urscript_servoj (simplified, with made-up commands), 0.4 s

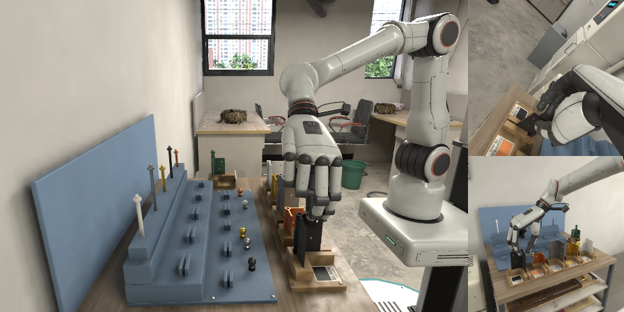R joints -17 4 108 27 70 -114, 490 290 90, 6 8 -100, 0 100 8, 18, tips 21 47 176, 34 86 178, 9 87 178, -14 57 94, -31 55 85. Torso joints 385. Base. Camera 675 801 359, -3 -96 -29, -100 4 0
servoj([-0.2990, 0.0612, 1.8915, 0.4636, 1.2295, -1.9954])
rq_move(221)
set_thumb([0.021, 0.047, 0.176])
set_index([0.034, 0.086, 0.178])
set_middle([0.009, 0.087, 0.178])
set_ring([-0.014, 0.057, 0.094])
set_little([-0.031, 0.055, 0.085])
set_torso([0.385])
set_base([0.000, 0.000, 0.0000])

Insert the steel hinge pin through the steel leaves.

servoj([-0.3005, 0.0651, 1.8923, 0.4656, 1.2252, -1.9954])
set_middle([0.009, 0.086, 0.178])
set_little([-0.030, 0.056, 0.085])
set_torso([0.427])
set_base([0.000, 0.000, 0.0001])
